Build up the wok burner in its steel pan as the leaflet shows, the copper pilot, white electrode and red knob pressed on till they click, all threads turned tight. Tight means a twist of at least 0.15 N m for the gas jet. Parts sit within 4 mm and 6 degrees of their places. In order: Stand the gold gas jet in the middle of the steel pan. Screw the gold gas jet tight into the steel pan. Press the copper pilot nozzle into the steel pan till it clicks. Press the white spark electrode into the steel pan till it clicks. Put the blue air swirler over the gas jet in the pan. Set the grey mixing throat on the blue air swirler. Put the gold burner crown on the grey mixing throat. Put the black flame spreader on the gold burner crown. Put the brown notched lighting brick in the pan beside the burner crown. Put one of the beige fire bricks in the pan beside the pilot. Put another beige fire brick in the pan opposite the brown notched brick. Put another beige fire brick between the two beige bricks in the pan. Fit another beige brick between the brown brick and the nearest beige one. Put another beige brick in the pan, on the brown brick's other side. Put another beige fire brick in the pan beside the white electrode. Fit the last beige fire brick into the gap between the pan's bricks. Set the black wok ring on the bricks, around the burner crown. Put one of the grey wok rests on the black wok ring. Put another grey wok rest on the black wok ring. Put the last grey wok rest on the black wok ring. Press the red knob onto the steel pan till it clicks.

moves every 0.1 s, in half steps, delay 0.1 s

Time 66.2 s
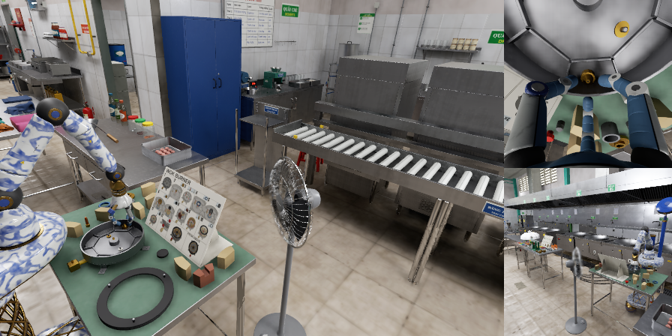C525 R357700522500600500415500552037t500474646i523513646m477513646e327565497

R500510500t500501500i498499500m502499500
Rt500505498i493496497m507496497
Rt500507497i490494495m510494495
Rt500505498i494496497m506497497
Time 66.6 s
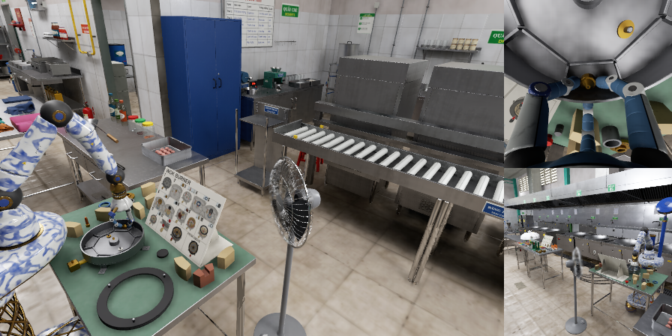C525 R357703522500600500415500552028t500478646i519511646m482511646e329567499

Rt500504499i495496498
Rt500505498i495494497m501499500
Rt500506498i494494497m502498499
Rm503498499
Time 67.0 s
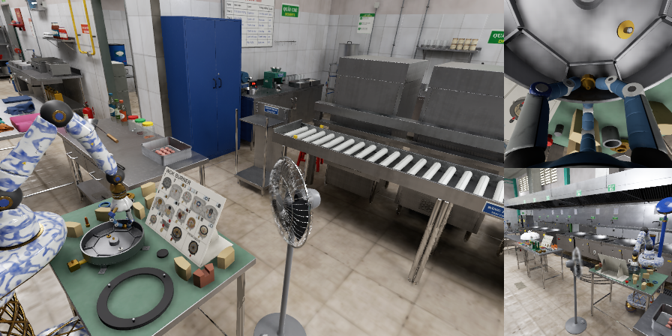C525 R357703522500600500415500552021t500479646i517511645m488507643e329567499

Rt500507498i493493497
Rt500506498
hold
R500498500m502499499
R500488500
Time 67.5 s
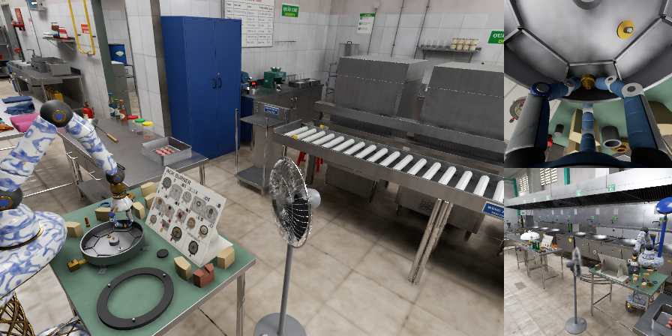C525 R357703522500600500415500552020t500480646i517511646m488507643e329567499

R500474500
R500464500
R498456500e472476486
R500452498500498500500t500507497i493491496m504499498e470474484
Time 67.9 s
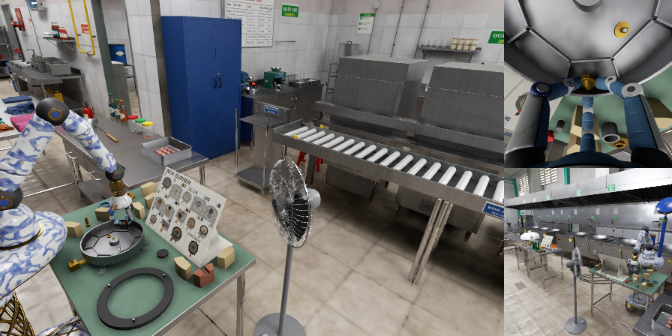C525 R357698522500600500415500552020t500480646i517511646m488507643e326564497

R499454492500494500500t500508496i492490495m505498498
R497466476500486500500t500510496i491490494m504497498
R496482458500474500500
R496496444498468502500i491489495m502498499
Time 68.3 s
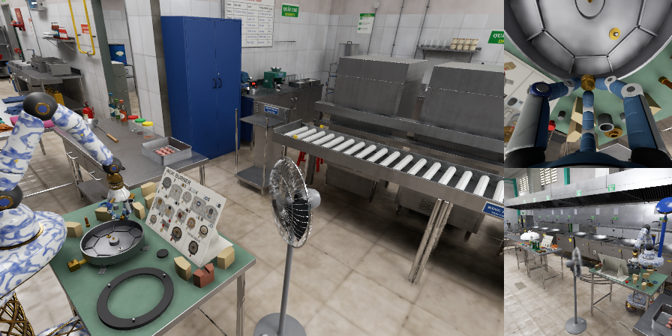C525 R357689520501600501412500548017t500480646i516511646m491505642e320559492

R496500440498464502500t500508497i493490496m501500500
R496502440498462500500t500509496i492489495m503499499
R494502438500464500500
R494504438500464500500i493488494
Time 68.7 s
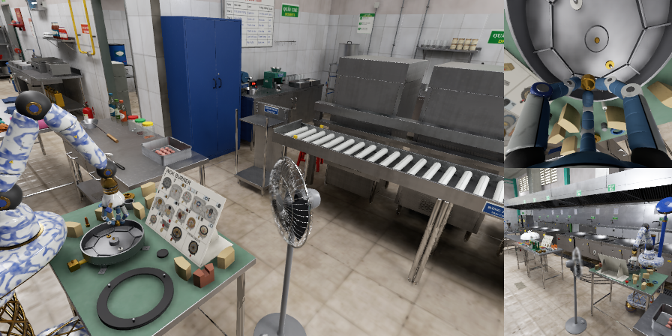C525 R356689508500600500403500524017t500480646i516511646m491505642e321556484

R496506444498466500500
R497512460498476500500
R497516476500486500500
R499512490t500508497i494489496m500500499
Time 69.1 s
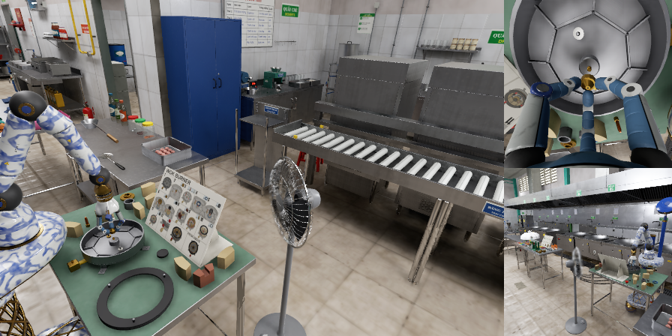C525 R355691497500600500400500501017t500480646i516510646m492505642e323555477

Rt500507497i497491497m498502501
R500500500498500500500
Ri496491497m499500501
Rm500499500
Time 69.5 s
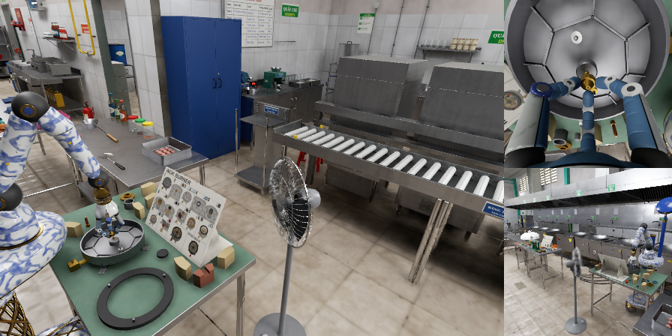C525 R355692495500600500400500498019t500480646i518510646m490506642e324556477

Ri494492496
hold
Ri493491496m501499499
Ri492491496
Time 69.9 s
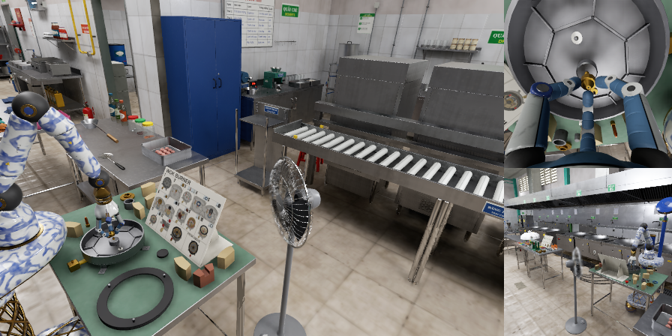C525 R355692495500600500400500498019t500480646i518510646m490506643e324556478

R504502497502500502500
R507506495505500503500t500508496i492491495m501499499
R507510495503500504500
R504512497t500508497i492490495m502500500
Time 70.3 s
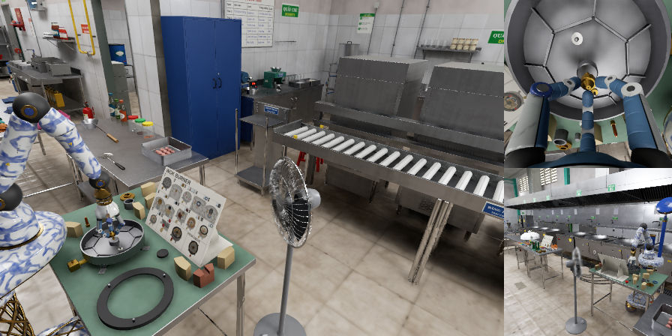C525 R355693495499600501400499498019t500480646i518510646m491505642e326556476

R500512500i492490495
R498510502i491490495m502499499
R499508504e510506497
R499506504t500509496i490489494m502498498e507506495
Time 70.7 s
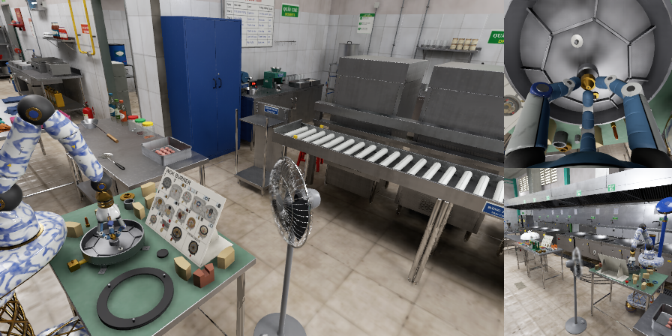C525 R356695495497600501400497498018t500480646i518510646m492505642e328558477

R500506502t500510496m502499499e506504499
R500504498e504502499
Rm501499500e504502499
Rt500508497i492490495m499500501
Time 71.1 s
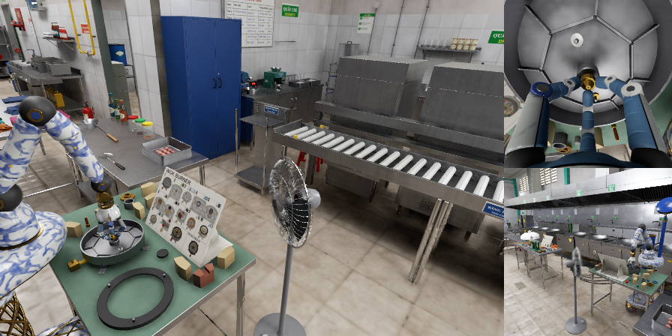C525 R356696495498600501400498498017t500480646i518510646m492505641e330559476

Rt500509496i491490494m500499500
hold
Rt500507497i493492496
R500502500t500502499i498497499m501500500
R500504500t500499500i501500500m499500500
Rt500499500i501500500m499501500
Rt500498500i502501500m498501501
Rt500498500i502501500m497502501
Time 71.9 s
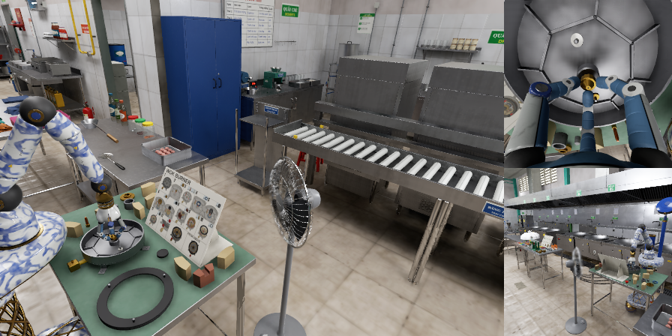C525 R356697495498600502400498498019t500478646i519511646m492505641e330559476

Rt500495500i505502500m492504502
Ri504502500m489506503
R500498500500498500500m490506503
R501498496500484498500m493504502
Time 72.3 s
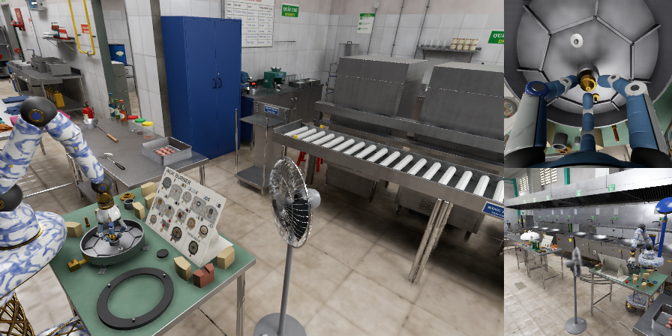C525 R356697495498600501400498498031t500474646i523513646m484509643e330559476

R503498492500468498500m496502502
R505498491497464496500m497501501e506500481
R505498491497470496500t500502500i498499500m500500501
R501500496500484498500t500504500i496498500m503498500
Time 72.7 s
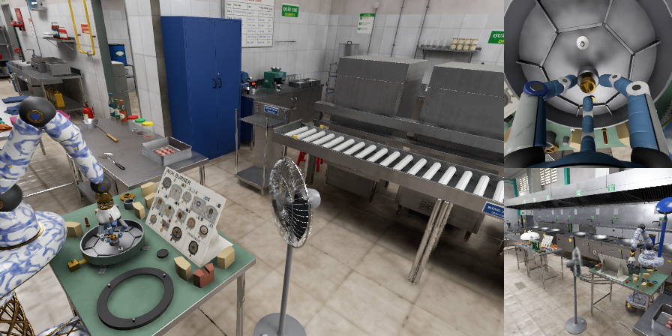C525 R356697494499600500402499480038t500473646i524514646m477513646e331559474

R500500498
Rt500504500i496498500m504498500
Rt500504500i496498500m504498500
Rt500504500i496498500
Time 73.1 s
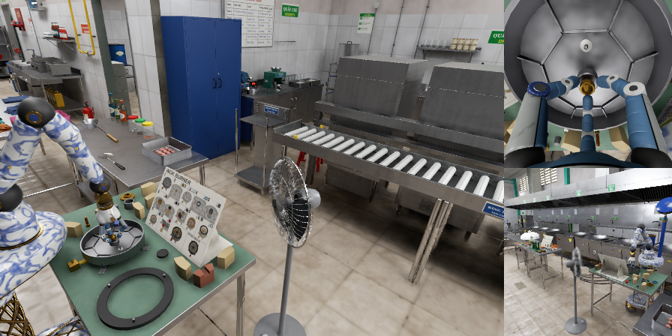C525 R357697493500600500404500473030t500477646i520512646m480511646e331559473

R500500502500506500500t500504500i496498500m504498500
R500500500500530500500t500504500i496498500m504498500
R500500500500560500500t500499500i496497500m504498500
R500500500500584500500t500502499i496498498m504497498
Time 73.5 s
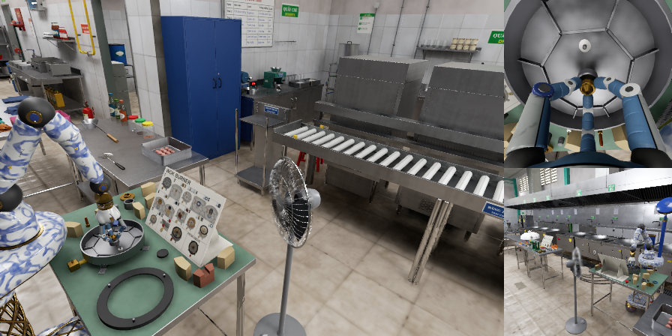C525 R357697493500600500402500482022t500481647i516509647m484510647e331559474

R500500500500598500500t500509496i489494494m510492494
R502500500500604500500t500515493i484491490m516488489
R502498500500604500500t500515493i483491490m516487489
R502498500500604500500m516486489
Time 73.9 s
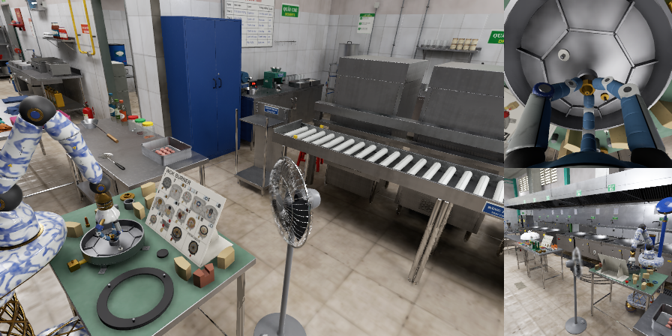C525 R357697493500600500412500548018t500482646i514508646m486511646e329559478

R500498500500606500500t500513494
R502498500500604500500
R502498500500606500500m515485490
R502498500500606500500
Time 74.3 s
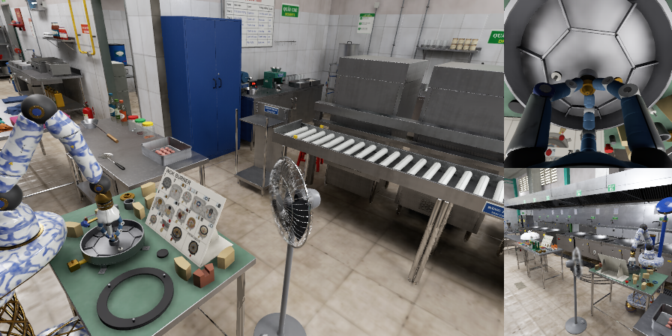C525 R357697493500600500470500595018t500483646i514509646m486511646e327559483

R502498498500604500500e484502530
R502498498500606500500
R500498498500606500500
R500498498502606500500m514484489
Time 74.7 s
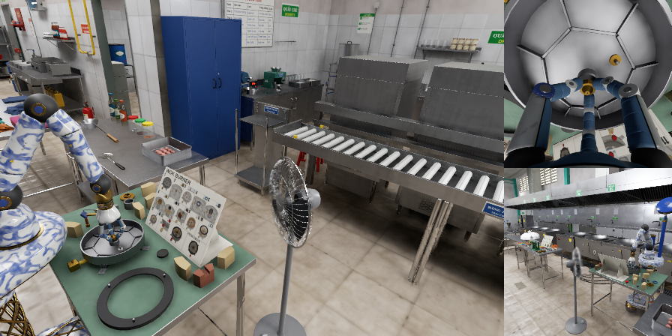C525 R357697493500600500545500589018t500483646i514508646m486510646e324559489

R500498498502604500500
R500498498500604500500
R500498498500604500500
R499498496500606500500e483510537
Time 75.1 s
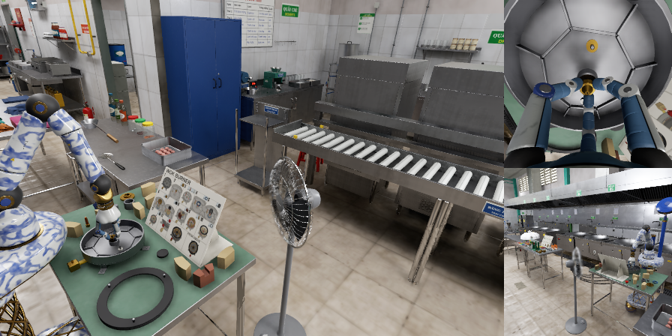C525 R357697493500600500595500533018t500483646i514508646m486510646e321561494

R497498496500606500500
R498498498500606500500
R498498498500606500500
R498498498500604500500t500514493m514484489
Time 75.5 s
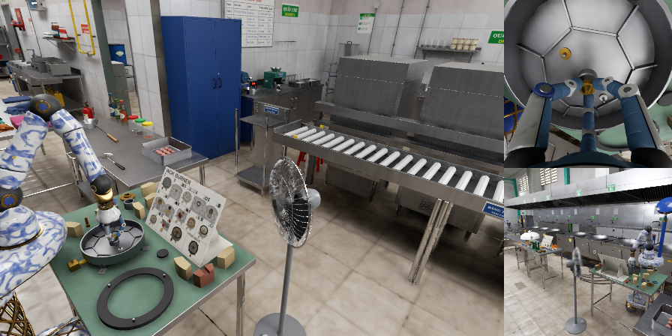C525 R357697493500600500590500457018t500482646i514508646m486509646e318563502

R496500499500604500500
R496500499500606500500
R496498501500606502500
R496498501500604500500e479524537
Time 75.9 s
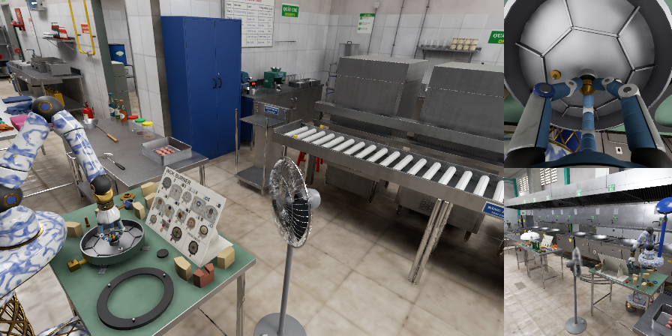C525 R357697493500600500544500410018t500482646i513508646m486509646e315566509

R496500501500604500500
R496500501500604500500
R498498502500602500500
R498498502500592500500
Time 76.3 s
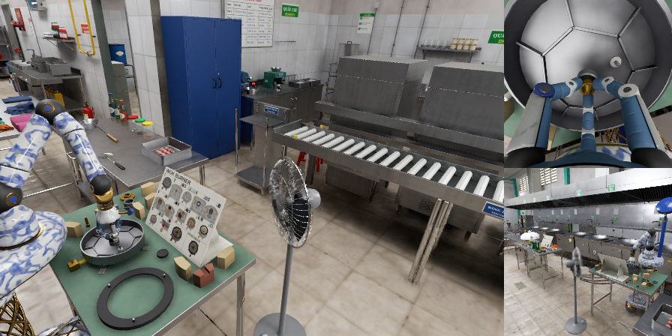C525 R357697493500600500460500408018t500482646i513508646m485509646e311571516

R498500502500578502500i485491491m514484489
R498500502500544502500
R498498502500516500500
hold
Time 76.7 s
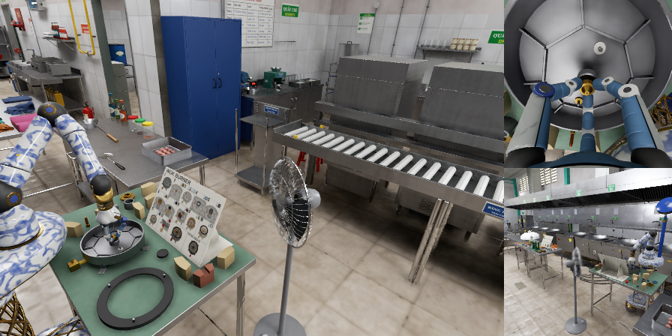C525 R357697493500600500419500442018t500482646i513509646m485509646e309574520

hold
R500498502500496502500t500511495i489493494m511488493
R500498502500494502500t500504498i496497498m504496498
R498498502500492500500t500499500i501500500m499500500
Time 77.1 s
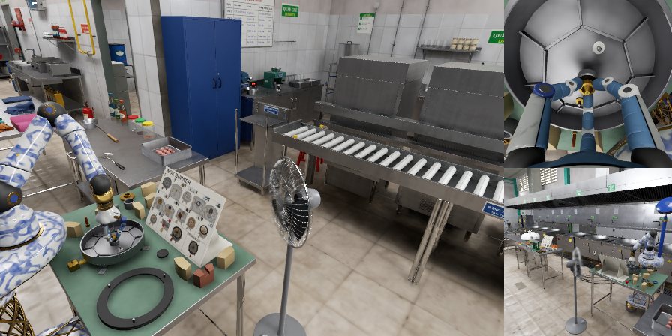C525 R357697493500600500418500443018t500482646i513509646m485509646e309574520

R498500502500486500500t500499500i501500500m499500500
R498500502500460500500t500498500i501500500m499500500e503496494
R500500500500432500500t500498500i501500500m498501500
R500500500500408500500t500494500i506502499m495503500
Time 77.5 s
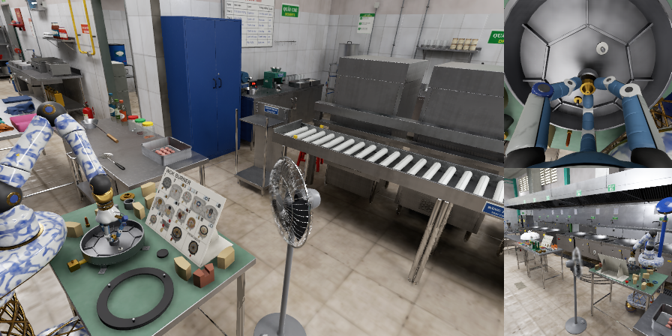C525 R357697493500600500427500432023t500480646i516511647m484510646e310573519

R500500500500396500500i507502499m495503500
R500500500500390500500m496502500
R500498500500388500500
R500498500500388500500i501500501e514482470
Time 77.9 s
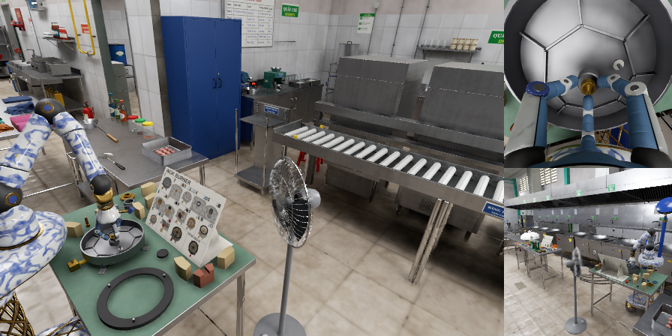C525 R357697493500600500490500400034t500475646i522513646m479512646e313569513

R500500498500388500500
R500500498498388500500
R500498500500388500500
R500498500500388500500
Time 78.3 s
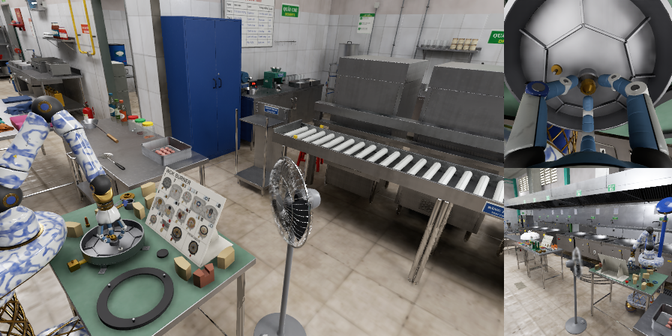C525 R357697493500600500566500425036t500474646i523513647m478513646e316565506

R500500500500388500500
R500500500500388500500
R500500500500386500500
R500498500500386500500
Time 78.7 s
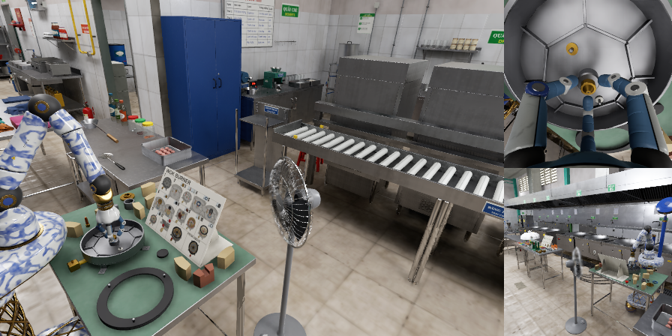C525 R357697493500600500600500497036t500474646i523513647m478513646e320562498

R500500500498390500500
R500500500498390500500
R500500500500390500500
R500498500500388500500
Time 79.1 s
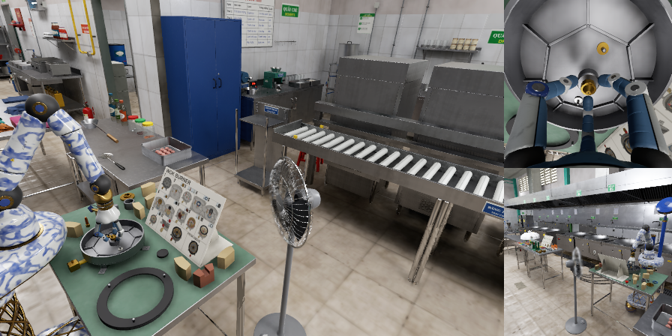C525 R357697493500600500570500571036t500474646i523513647m478513646e323560491

R500498500500388500500e511496476
R500500500500390500500
R500500500498390500500
R500500498498388500500
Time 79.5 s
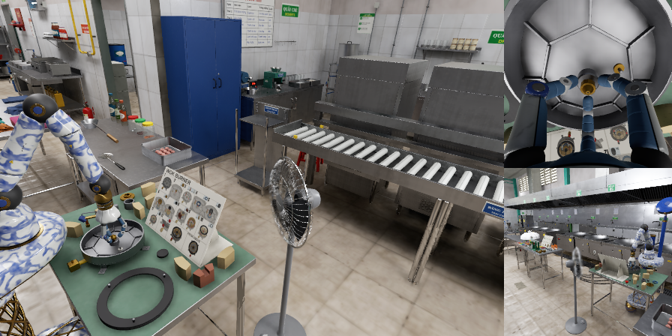C525 R357697493500600500496500600036t500474646i523513647m478513646e326559485

R500500500500388500500
R500500500500390500500
R500500500500388500500
R500500500500388500500
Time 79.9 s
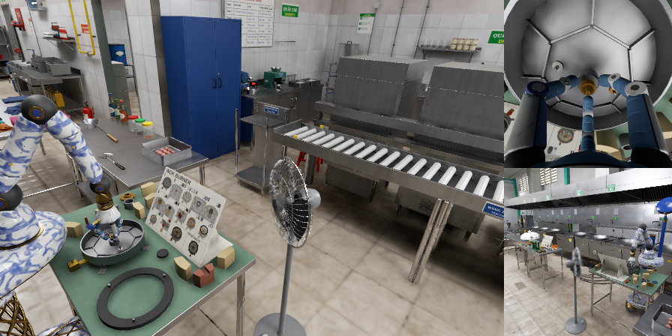C525 R357697493500600500424500565036t500474646i523513647m478513646e328559480

R500500500500392500500
R500500500500402500500
R500500500500420500500t500502500i497499500m502499500e504502487
R500498498500456500500t500504500i495498500m504498500
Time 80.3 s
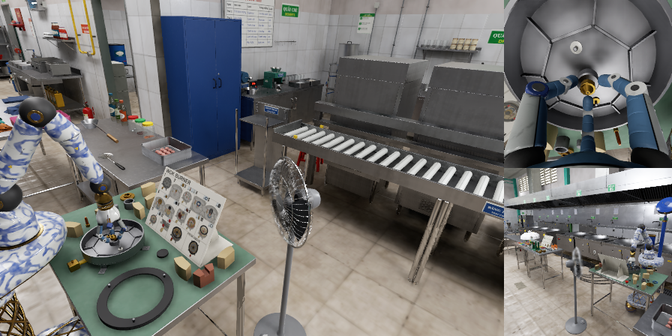C525 R357697493500600500400500493036t500474646i523513647m478513646e331559474

R500498500t500504500i495497500m504498500
Rt500504500i495497500m504497500
Rt500504500i495497500m504497500
Rt500504500i495497500m504497500
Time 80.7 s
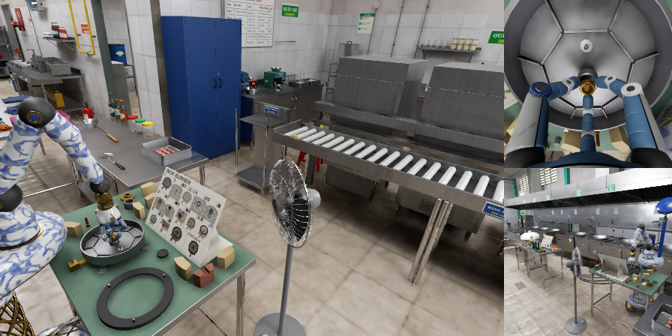C525 R357697493500600500404500473026t500479646i518510647m482510647e331559473

R500500500500506500500i495497500m501500500
R500500500500530500500t500503499i495497498m505497498
R500500500500560500500t500508496i488494493m512493494
R500500500500584500500t500513493i482491488m518489489
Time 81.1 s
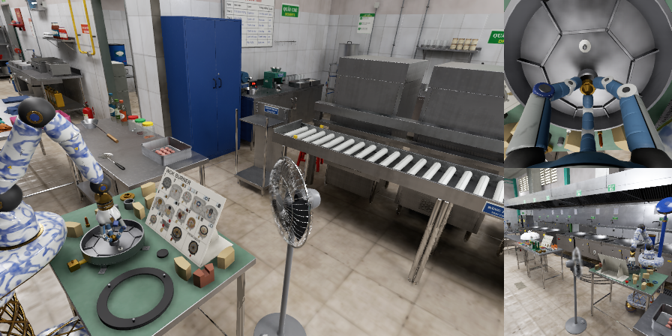C525 R357697493500600500402500482021t500481647i515508648m484510647e331559474

R500500500500598500500t500514493i480491488m519488488
R500500500500604500500i481492489m518487489
R500498500500606500500
R500498500500606500500i480493489
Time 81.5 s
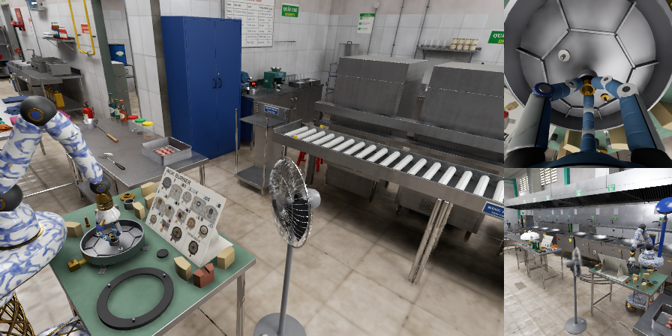C525 R357697493500600500412500547018t500483645i514506646m485510646e329559478

R502500500500604500500
R502498500500604500500
R502498500500606500500
R502500500500604500500t500512494i480494488m517486488
